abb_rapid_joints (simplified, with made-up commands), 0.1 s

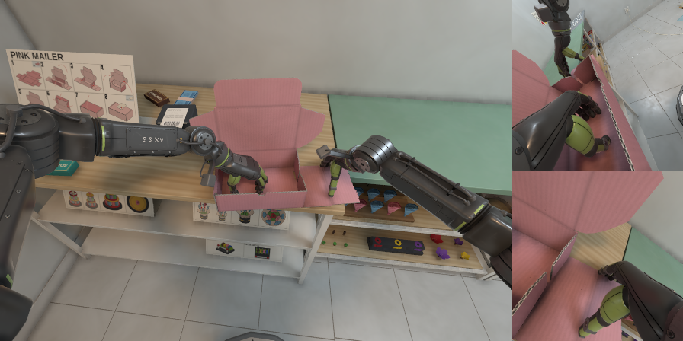R joints 57 35 -67 84 45 -59 46, 590 -150 17, -5 12 -99, 100 9 -4, 96, tips 15 -12 123, 21 106 124, 4 112 124, -12 108 121, -28 103 103. L joints 88 33 -116 83 -58 31 133, 511 84 17, 0 -1 -100, -25 97 -1, 45, tips 16 -17 124, 21 -76 125, 4 -78 125, -13 -78 121, -27 -80 109. Torso joints 427. Base. Head 7 48. Camera 100 9 574, 66 8 -75, 12 -99 0
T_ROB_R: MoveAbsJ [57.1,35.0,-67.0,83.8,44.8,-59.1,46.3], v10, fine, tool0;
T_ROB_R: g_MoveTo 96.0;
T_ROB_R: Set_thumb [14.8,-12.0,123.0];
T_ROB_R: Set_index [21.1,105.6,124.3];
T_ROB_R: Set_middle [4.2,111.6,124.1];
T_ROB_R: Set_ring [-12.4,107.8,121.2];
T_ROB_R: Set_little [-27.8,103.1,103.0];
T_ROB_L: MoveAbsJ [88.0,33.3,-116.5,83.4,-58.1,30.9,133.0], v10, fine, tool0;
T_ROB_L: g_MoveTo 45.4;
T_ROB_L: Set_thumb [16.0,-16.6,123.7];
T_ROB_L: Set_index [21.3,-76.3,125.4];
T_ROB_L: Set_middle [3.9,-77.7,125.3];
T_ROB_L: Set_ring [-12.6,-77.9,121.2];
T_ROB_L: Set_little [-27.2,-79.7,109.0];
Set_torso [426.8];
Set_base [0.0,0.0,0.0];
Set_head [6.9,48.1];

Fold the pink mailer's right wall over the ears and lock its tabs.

T_ROB_R: MoveAbsJ [55.3,36.7,-66.8,88.7,42.1,-62.8,52.5], v200, fine, tool0;
T_ROB_R: g_MoveTo 90.6;
T_ROB_R: Set_thumb [14.9,-12.0,123.2];
T_ROB_R: Set_middle [3.4,101.7,126.1];
T_ROB_R: Set_ring [-12.4,105.4,121.3];
T_ROB_R: Set_little [-28.0,104.5,102.6];
T_ROB_L: MoveAbsJ [85.8,33.9,-114.4,82.3,-57.0,33.5,127.4], v100, fine, tool0;
T_ROB_L: g_MoveTo 45.0;
T_ROB_L: Set_thumb [14.8,-16.6,123.9];
T_ROB_L: Set_index [21.2,-76.1,124.7];
T_ROB_L: Set_middle [3.9,-77.4,124.7];
T_ROB_L: Set_ring [-12.6,-77.8,121.2];
T_ROB_L: Set_little [-27.2,-79.3,109.0];
Set_base [-0.1,0.0,0.0];
